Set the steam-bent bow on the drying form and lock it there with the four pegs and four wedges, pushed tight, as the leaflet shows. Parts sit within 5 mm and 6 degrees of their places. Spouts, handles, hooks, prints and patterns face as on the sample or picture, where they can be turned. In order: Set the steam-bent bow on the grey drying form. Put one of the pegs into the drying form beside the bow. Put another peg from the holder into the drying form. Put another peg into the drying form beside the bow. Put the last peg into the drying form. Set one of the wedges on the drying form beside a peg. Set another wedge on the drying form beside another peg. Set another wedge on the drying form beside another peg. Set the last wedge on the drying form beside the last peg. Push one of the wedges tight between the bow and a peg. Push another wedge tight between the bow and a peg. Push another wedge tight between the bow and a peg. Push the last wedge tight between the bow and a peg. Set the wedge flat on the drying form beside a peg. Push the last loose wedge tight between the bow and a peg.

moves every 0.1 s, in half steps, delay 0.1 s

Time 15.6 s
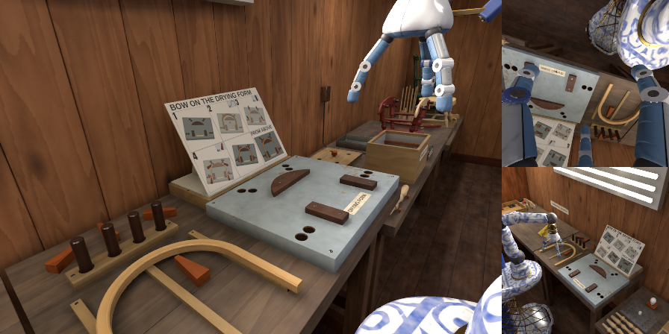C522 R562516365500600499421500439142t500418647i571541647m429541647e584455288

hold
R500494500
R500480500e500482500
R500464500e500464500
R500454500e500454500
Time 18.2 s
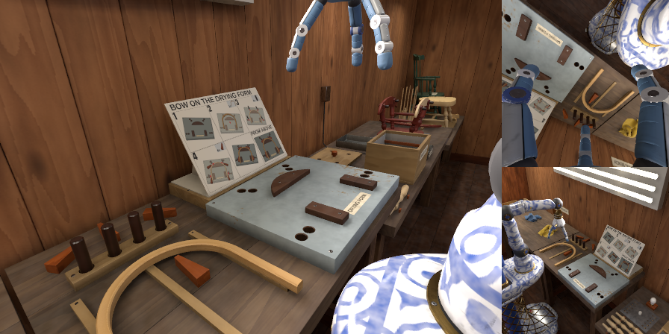C522 R532501369501600499447500415142t500418647i571541647m429541647e579440304

B518486583
B518486584
B518486583
B518486583
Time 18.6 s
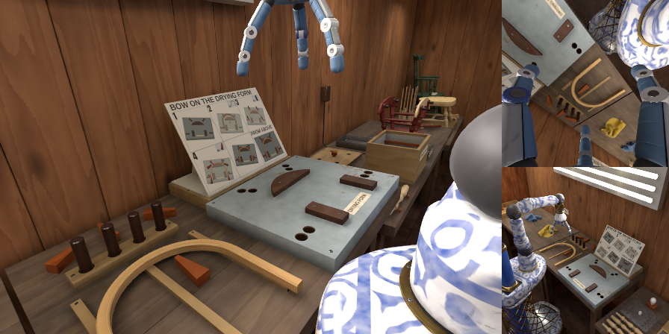C522 R511501364501600499470500405142t500418647i571541647m429541647e573440314

B517486580
B517486578
B516487574
B515488569
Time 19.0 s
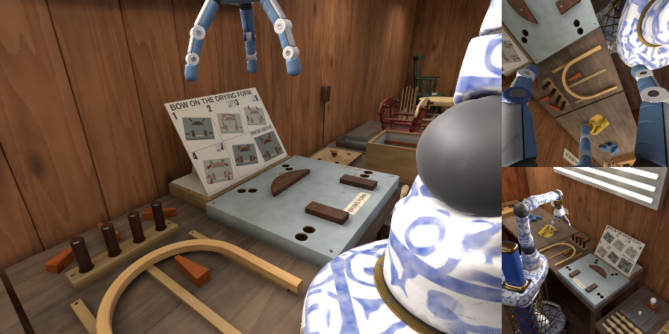C522 R493501356501600500493500400142t500418647i571541647m429541647e565440321

B513489563
B512490556
B510492549
B509493541
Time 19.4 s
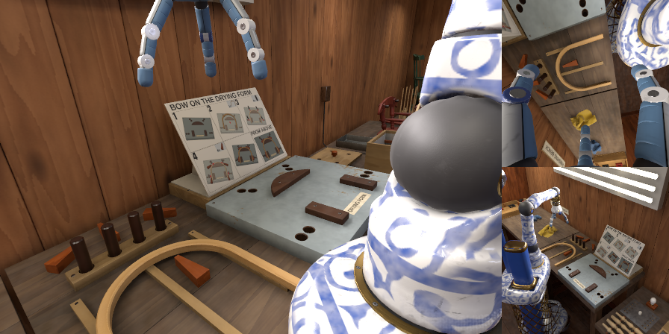C522 R481501348501600500510500400142t500418647i571541647m429541647e558440325

B507494532
B505496522
B502497514
hold
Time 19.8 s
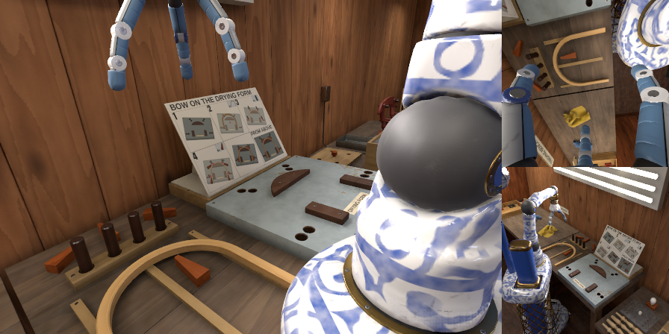C522 R476501343501600500517500401142t500418647i571541647m429541647e555440327

hold
hold
hold
R501512506500504500500t500504500i497498500m503498500
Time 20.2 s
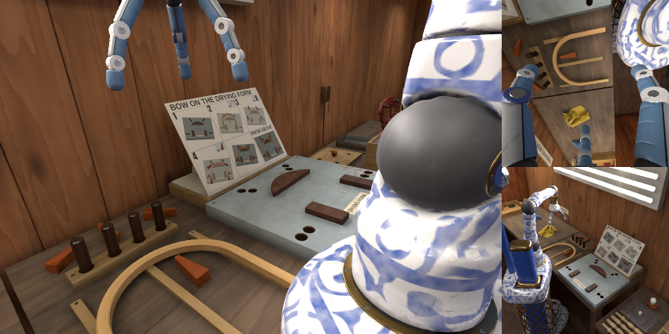C522 R476501343501600500517500401142t500418647i571541647m429541647e555440327

R504528513498510502500t500509500i492495500m508495500
R508554526495518503500t500512500i490494500m510494500
R512578537495526503500t500510500i491495500m509495500
R514596547495534503500t500507500i491495500m509495500
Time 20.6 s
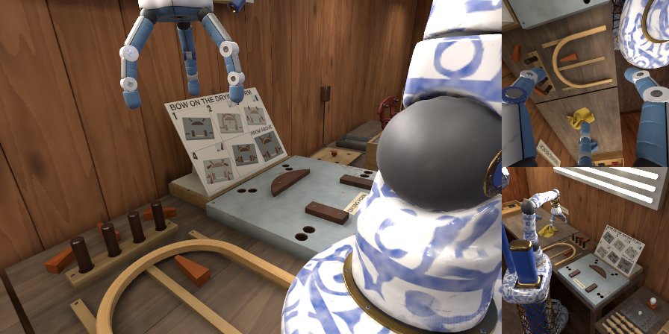C522 R478512348499600497505497400123t500431647i560534647m440535647e555440327

R514606551493538503500t500505500i491495500m509495500
R515610553493538505500t500505500i491495500m509495500
R517614554493540505500t500506500i491495500m509495500
R517614554493540503500t500507500i491495500m509495500
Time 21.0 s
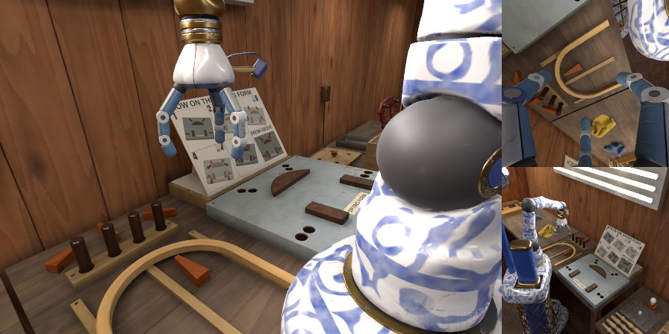C522 R481536359495600492477491403101t500438647i549528647m451528647e545439323

R515612553494538501500t500508500i490495500m510495500
R515612555496538501500t500508500i490494500m510494500
R517614556494538501500t500508500i490494500m510494500
R513608543494532501500t500508500i490494500m510494500
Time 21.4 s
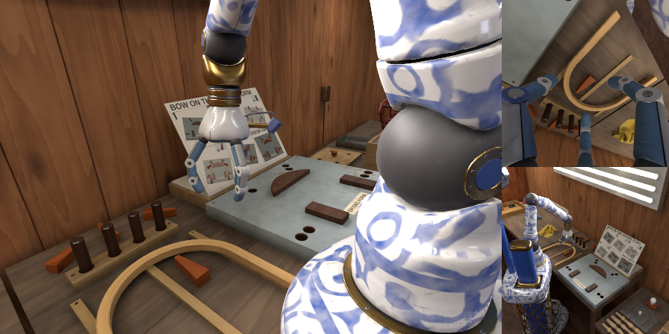C522 R484559369492599488451485414077t500448647i538522647m462522647e512445320

R508600528496522501500t500508500i494497500m506497500
R502590511498514502500t500511499i495497499m505497499
R498580502500508500500t500512499i496498499m504498499e447542538
R496560497500504500500t500504499i493496498m507496498e460534524
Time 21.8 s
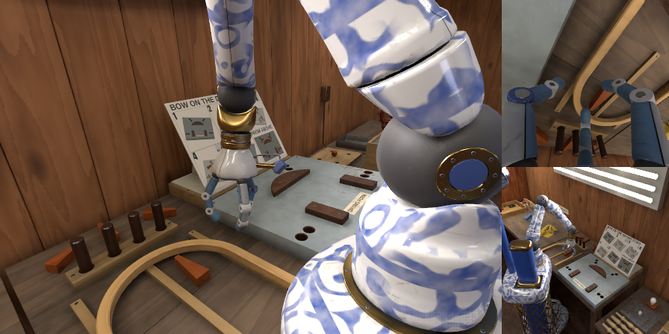C522 R485579373490599486441483421057t500461646i530518646m470518646e496455330

R497538495t500518495i474485489m526485489
R499520496t500503501i500500501m500500501
Rt500501501i503501502m497501502
Ri513507504m487507504
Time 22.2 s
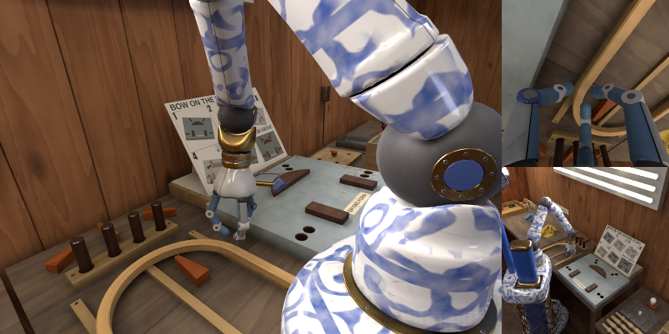C522 R484584372490598486441483421039t500468646i522513645m478513645e493458332

hold
hold
Ri502501501
hold
hold
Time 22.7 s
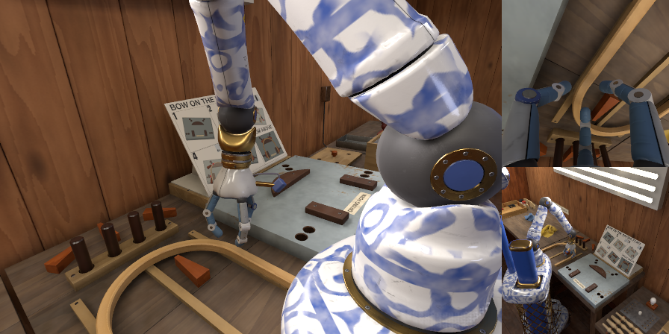C522 R484584372490598486441483421050t500467646i529517647m471516646e493458332

R501508496
R503518492
R504528490498500502500
R500532488
R499530492
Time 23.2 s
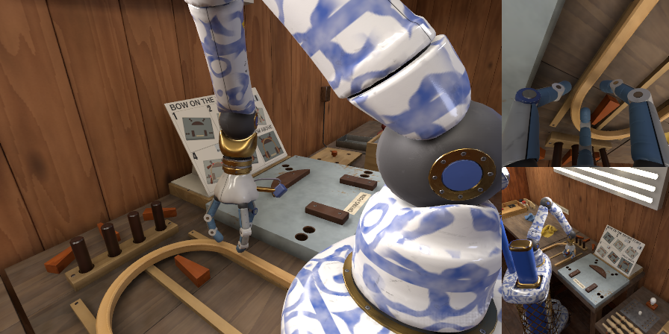C522 R484589371489598485441482422050t500467646i529517647m471516646e491460335

R499524494
hold
R500504500
hold
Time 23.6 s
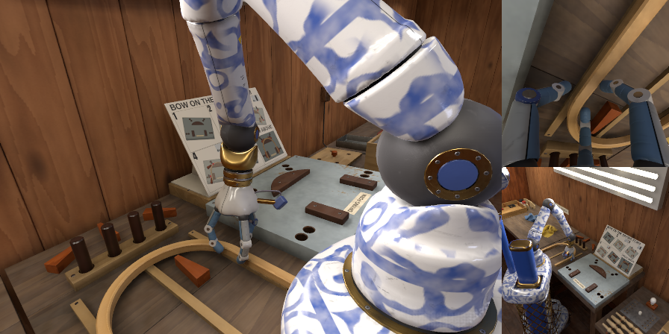C522 R484593370489598485441481422050t500467646i529517647m471516646e490462337

Rt500504501i495497500m503498501
hold
Rt500505500i495497499m504498500
Rt500506500i495497500m505497500
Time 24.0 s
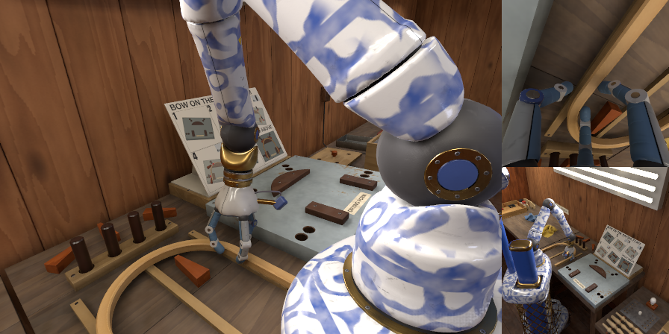C522 R484593370489598485441481422043t500471647i525515647m474515647e490462337

Rt500506500i495497500m505497500
Rt500505500i495497500m505497500
Rt500506500i495497500m505497500
Rt500503500i495496500m505497500
